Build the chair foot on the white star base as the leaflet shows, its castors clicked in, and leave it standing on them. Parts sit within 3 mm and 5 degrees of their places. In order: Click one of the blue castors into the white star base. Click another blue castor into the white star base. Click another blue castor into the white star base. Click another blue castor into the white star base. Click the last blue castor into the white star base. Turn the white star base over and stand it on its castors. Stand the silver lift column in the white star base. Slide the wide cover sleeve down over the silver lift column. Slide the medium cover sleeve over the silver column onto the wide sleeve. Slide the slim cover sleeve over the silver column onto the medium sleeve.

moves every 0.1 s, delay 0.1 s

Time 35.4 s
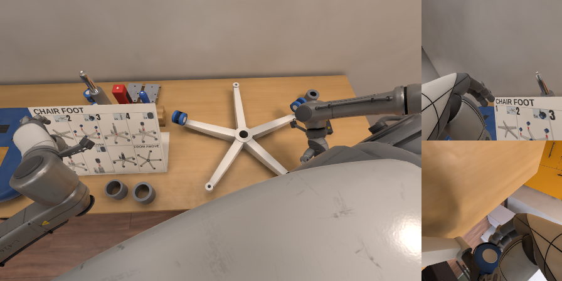C561 R587673305450534420583545468039t514522634i527578636m506575635r489547560e631574314 L398622321476587543570546446080t511497634i525401636m507401635r489457572e368604222

Rt502523495i497483496m500488496
Rt502525494m500487496
R500499498t502521495i498485496m500489496
R500502497501500501500t501509499i499494499m500495499
R500504496502500501500t500499500i501500500m500501500
R500503497i500501500
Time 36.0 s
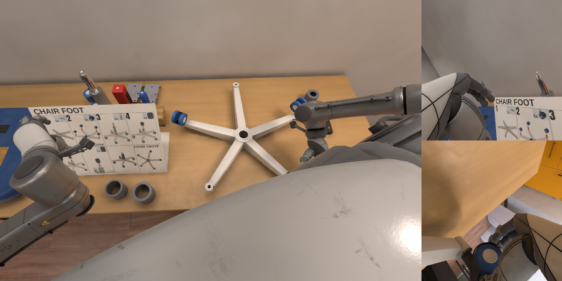C561 R587674305450534420583546468039t514522634i527579636m506576635r489546561e632575314 L398622321477587543570546446080t511497634i525401636m507401635r489457572e368604222

Rt500499500m500501500
R500499500501500500500t500499500i499500500m500501500
R501499501t500497500i500502500m500503500
R501498502t499493500i500507499m500508500r500499502
R502498503t498490500i499510499m501511500r500499505
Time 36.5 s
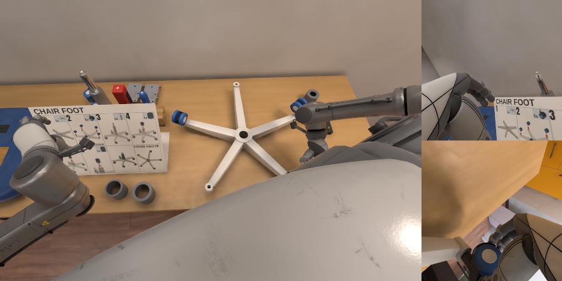C561 R587674305450535421583546469048t513518634i527583636m506580635r489546561e632575314 L398622321477587544570546446080t511497634i525401636m507401635r489457572e368604222

R505495508t498489500i499510499m501512500r500499506
R509492514t498490500i499509500m501511500r500499506
R514489523t499491500i500509500m500511500r500499505
R518485528t499495500i500506500m500507500r500499504
R516473526t500498500
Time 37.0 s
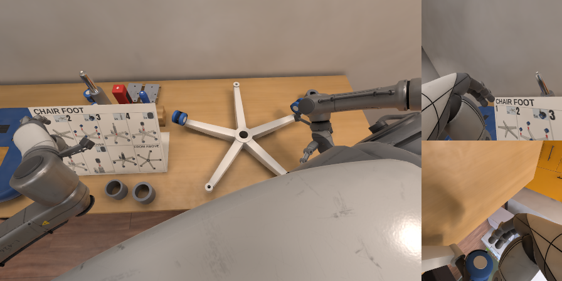C561 R593670315450535421583546469079t511503634i526598635m507598635r489544570e631571316 L398622321477587544570546446080t511497634i525401636m507401635r489457572e368604222

R511459518
R504451506
R499450496
R496457493
R497468494
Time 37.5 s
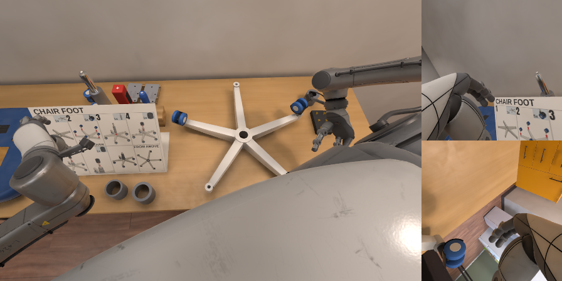C561 R595648318451536421583546469080t511503634i526599635m507599635r489544571e635552316 L398622321476587544570546446080t511497634i525401636m507401635r489457572e368604222

R498482497
hold
R499498499
hold
R500499498
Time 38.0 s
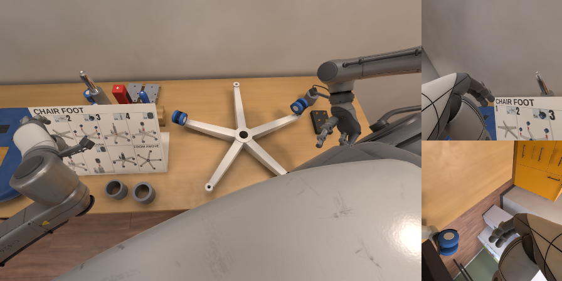C561 R595643318450535421583546469080t511503634i526599635m507599635r489544571e635548315 L398622321476587543570546446080t511497634i525401636m507401635r489457572e367604222

hold
hold
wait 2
B500501500
B502505498
R499499498 B504511495
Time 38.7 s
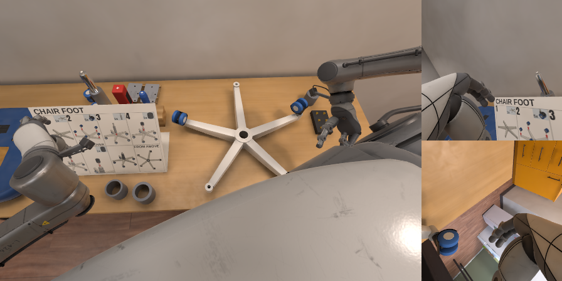C561 R594644318450535421583546469080t511503634i526599635m507599635r489544571e635549315 L398622321476587544570546446080t511497634i525401636m507401635r489457572e367604222

B507518492
B509526490
B512533488
B514538485
B516544482
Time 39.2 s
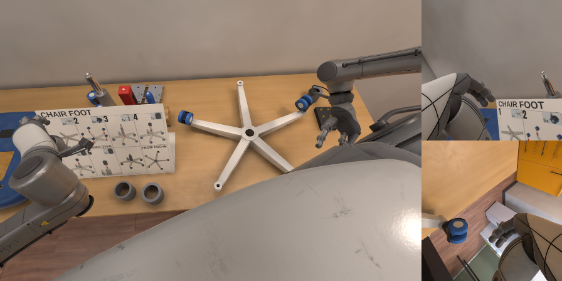C561 R594643317450535421583546469080t511503634i526599635m507599635r489544571e635549315 L397622321476587544570546446080t511497634i525401636m507401635r489457572e367604222

B518549480
B520554479
B521558477
B523563475
B524566474
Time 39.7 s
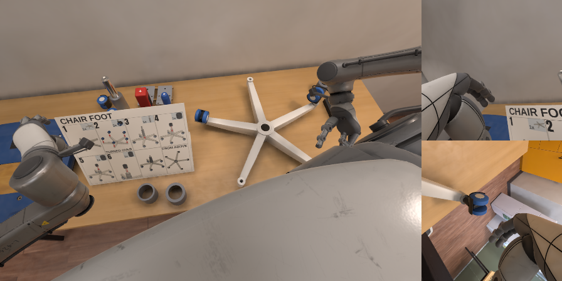C561 R594644317450535421583546469080t511503634i526599635m507599635r489544571e635549315 L398622321476587544570546446080t511497634i525401636m507401635r489457572e367604222

B526568473
R500499499 B526569472
B527570471
B526571472
B527571472
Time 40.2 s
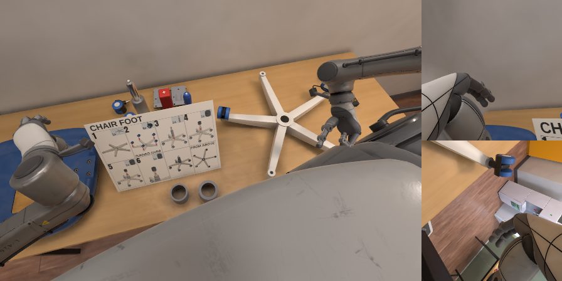C561 R595643317450535421583546469080t511503634i526599635m507599635r489544571e635549315 L398622321476587543570546446080t511497634i525401636m507401635r489457572e367604222

B526570472
B526568472
B524566474
B524563475
B522558477
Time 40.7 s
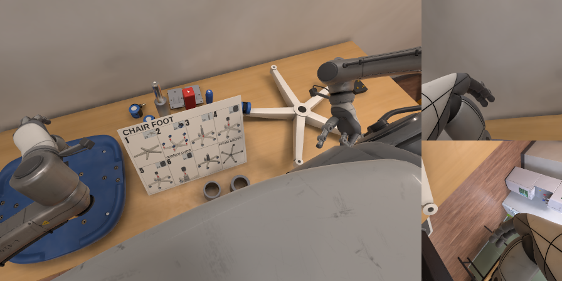C561 R595643317450535421583546469080t511503634i526599635m507599635r489544571e636548315 L398622321477587544570546446080t511497634i525401636m507401635r489457572e368604222

B520554478
B518550480
B516545482
B514539485
B512533487
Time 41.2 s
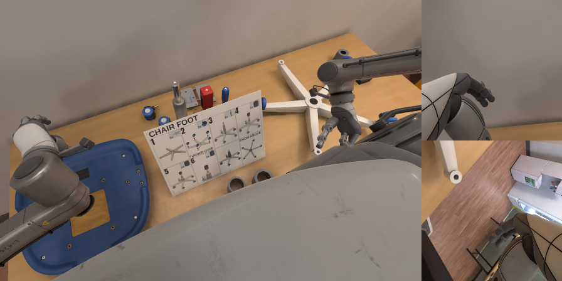C561 R595643317450535421583546469080t511503634i526599635m507599635r489544571e636548315 L398622321477587544570546446080t511497634i525401636m507401635r489457572e368604222

B510526489
B507519492
B504513495
hold
hold
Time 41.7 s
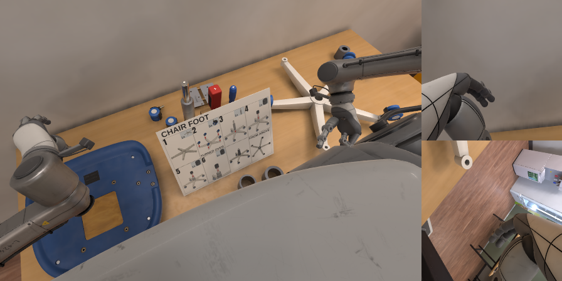C561 R595643317450535421583546469080t511503634i526599635m507599635r489544571e636548315 L398622321477587544570546445080t511497634i525401636m507401635r489457572e369604222

hold
hold
hold
L498500499
hold
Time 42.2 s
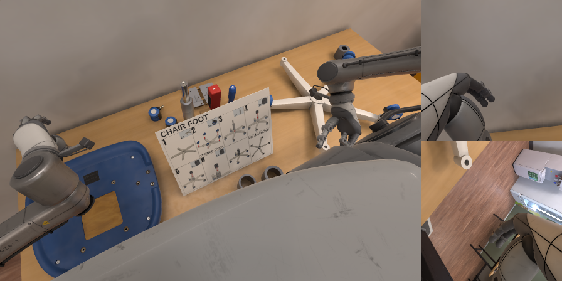C561 R595643317450535421583546469080t511503634i526599635m507599635r489544571e635548315 L398622321477587543570546446080t511497634i525401636m507401635r489457572e367604222

hold
hold
hold
R499503499e500505501 L499504499e500504501
R499510499e500513501 L499511499e500511501
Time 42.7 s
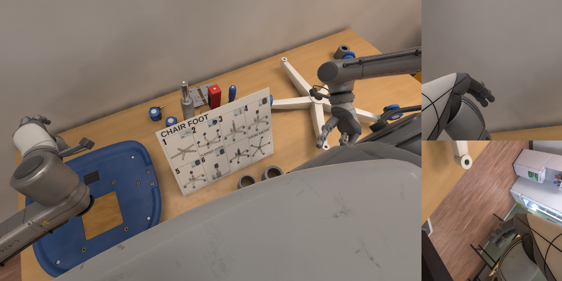C561 R595644317450535421583546469080t511503634i526599635m507599635r489544571e635549315 L398622321476587544570546446080t511497634i525401636m507401635r489457572e367604222

R499519499e500521501 L499519498e500519500
R500525499e500526501 L500525498e501524499
R500527498e499529501 L500528499e501525499
R500524498e500526500 L500524499e501523500
R499521499e500523500 L499521499e500522500
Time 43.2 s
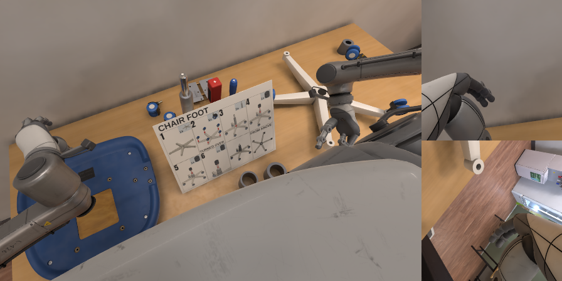C561 R595645317450535421583546469080t511503634i526599635m507599635r489544571e635549315 L398624321476587544570546446080t511497634i525401636m507401635r489457572e368603222

R499520499e500522501 L499520498e500522501
R499517499e500519500 L499518498e499521502
R500511499e500513500 L500511499e498516503
hold
hold
